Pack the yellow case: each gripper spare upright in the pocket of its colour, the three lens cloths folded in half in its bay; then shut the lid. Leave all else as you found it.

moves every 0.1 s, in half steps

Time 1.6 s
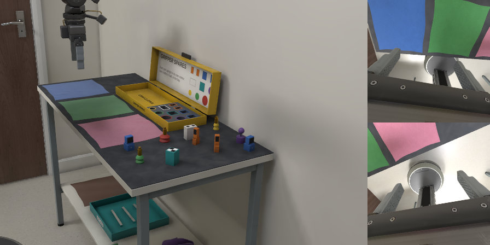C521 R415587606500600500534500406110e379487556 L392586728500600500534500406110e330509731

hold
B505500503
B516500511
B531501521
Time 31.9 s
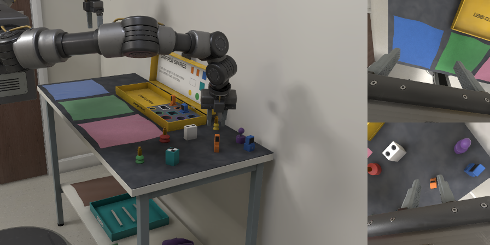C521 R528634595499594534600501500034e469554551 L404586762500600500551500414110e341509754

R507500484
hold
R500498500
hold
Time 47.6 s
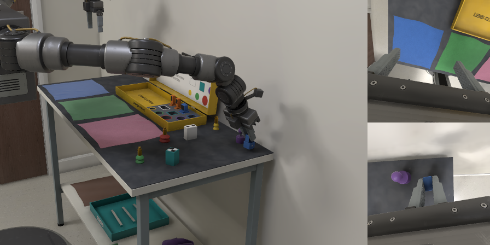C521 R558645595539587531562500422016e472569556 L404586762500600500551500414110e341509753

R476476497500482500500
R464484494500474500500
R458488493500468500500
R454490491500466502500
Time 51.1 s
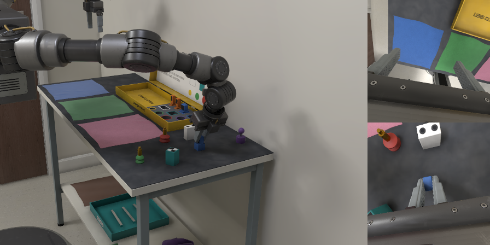C521 R515647595476587544588500547016e470563551 L404586762500600500551500414110e341509753

hold
hold
hold
hold
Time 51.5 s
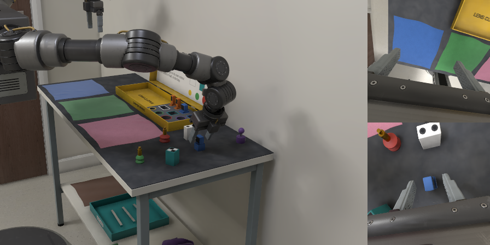C521 R514647595476587544588500547055e470563551 L404586762500600500551500414110e341509753

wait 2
R500498500500504500500
R500498500498510498500
R500500500496518498500
R500500500496526498500
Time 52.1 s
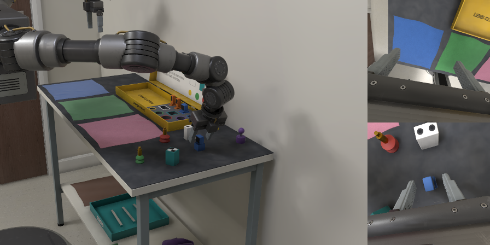C521 R515647596480587544591500541055e469563547 L404586762500600500551500414110e341509753

R500500498496532498500
R500500500496534498500
R502498500494536500500
R502498500494536500500
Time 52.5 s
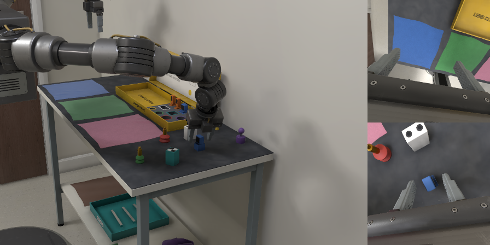C521 R515647595490589545598500522055e466565538 L404586762500600500551500414110e342509753

R502498500494536500500
R500500500494536500500
R500500500494536500500
R500500498494536500500
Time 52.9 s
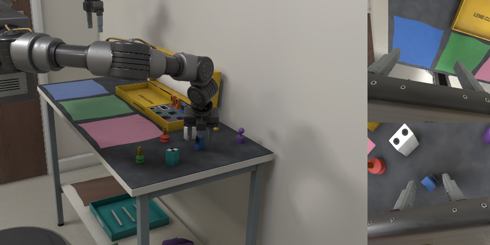C521 R515647595503591542600500493055e464566533 L404586762500600500551500414110e342509753

R500500498494534500500
R502500500496534502500
R502500500496534502500
R502500500494536502500
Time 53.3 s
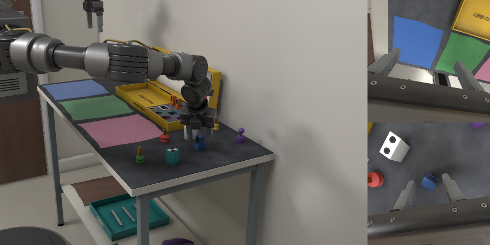C521 R515647595512592537595500469055e462566530 L404586762500600500551500414110e341509753

R500500498494536502500
R500500498496536502500
R500500500498536502500
R500500500498536502500
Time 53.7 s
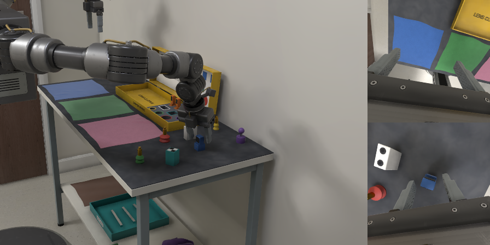C521 R516647595519594530584500446055e462567530 L404586762500600500551500414110e341509753

R500500500498536500500
R500500500500534500500
R500500500500536500500
R500502498500536500500
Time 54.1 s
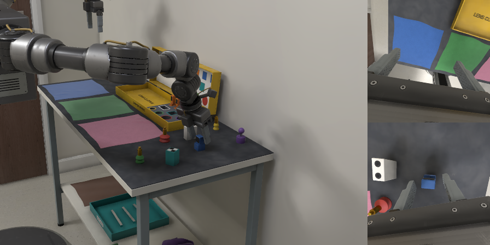C521 R516647595526594523567500426055e463567531 L404586762500600500551500414110e341509753

R500502500500534500500
R500502500500530500500
R500500500500522500500
R500500498500516500500
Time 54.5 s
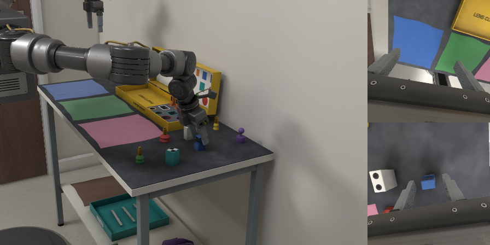C521 R516648595530594518552500415055e464568533 L404586762500600500551500414110e341509753

hold
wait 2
R500500500500500500495
hold
hold
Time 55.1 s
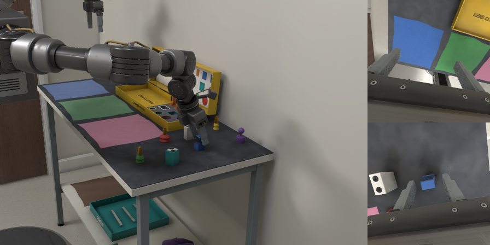C521 R516648595531594517547500412055e464568533 L404586762500600500551500414110e341509753

hold
R498500500500500500495
hold
R500500500500500500495
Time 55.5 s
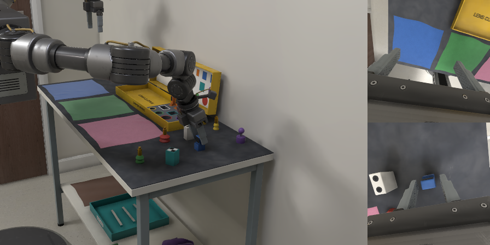C521 R516648595531594517547500412045e464568533 L404586762500600500551500414110e341509753

hold
R500500500500500500495
hold
R500498500500500500495
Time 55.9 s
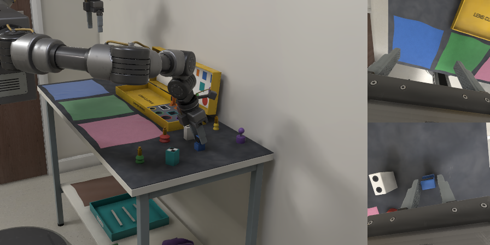C521 R516648595531594517547500412035e464568533 L404586762500600500551500414110e341509753

Re502492504
R500500500500500500495
hold
R500500500500500500495
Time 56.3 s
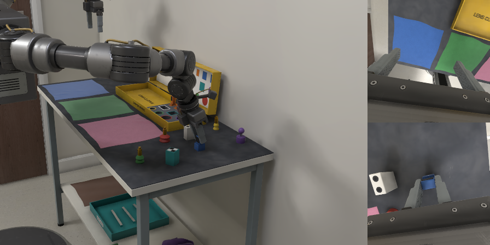C521 R516648595531594517547500412026e464567533 L404586762500600500551500414110e341509753

hold
hold
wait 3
R500490500
R500478500
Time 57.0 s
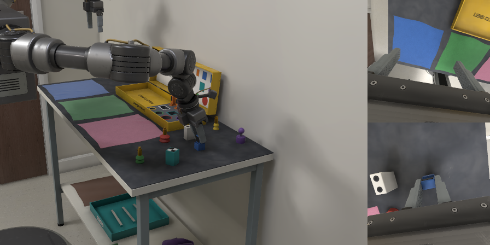C521 R516646595531594517547500412025e464567533 L404586762500600500551500414110e341509753

R500460500
R498446502
R498440508
R497444518
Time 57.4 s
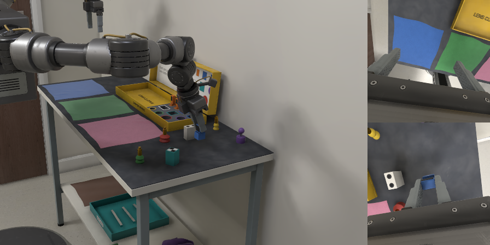C521 R516636596531594517547500412025e463563533 L404586762500600500551500414110e342509753

R497456542
R496472564
R495488582e526480570
R492496592
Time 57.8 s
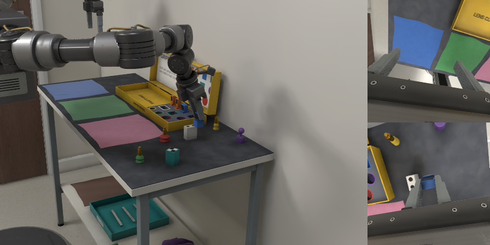C521 R515631609530594516547500412025e467559542 L404586762500600500551500414110e342509753

R492498598
R492498598500498500500
R492498598
R492500596
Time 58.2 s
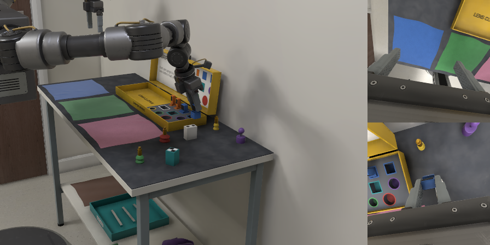C521 R513631629530594516548500412025e472558559 L404586762500600500551500414110e341509753

R492500596
R492498596
R492498596500500500500e500494596
R492502590e495492588
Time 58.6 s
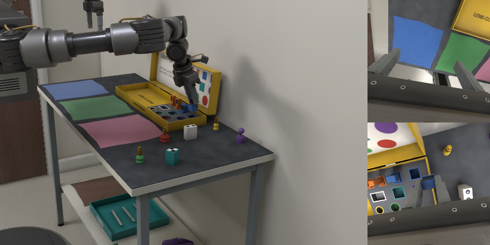C521 R512631648530594516548500412025e473557578 L404586762500600500551500414110e342509754

R494512572
R497522552
R500530530
R501534514
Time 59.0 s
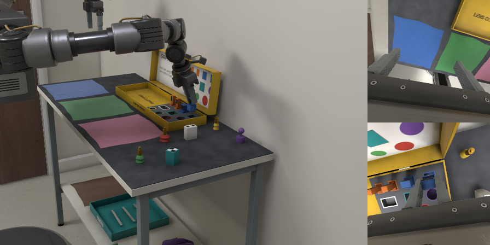C521 R511636658530594516548500412025e472559590 L404586762500600500551500414110e341509753

R502530504
R500520502
R500508500
R500502500
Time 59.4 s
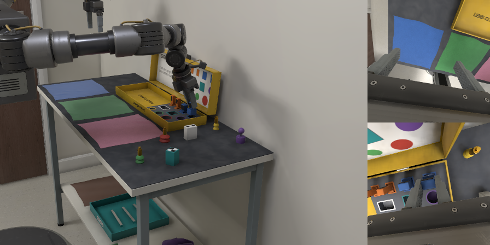C521 R512639658530594516548500412025e472562591 L404586762500600500551500414110e342509753

hold
hold
R500504500
R500506500
R500510498
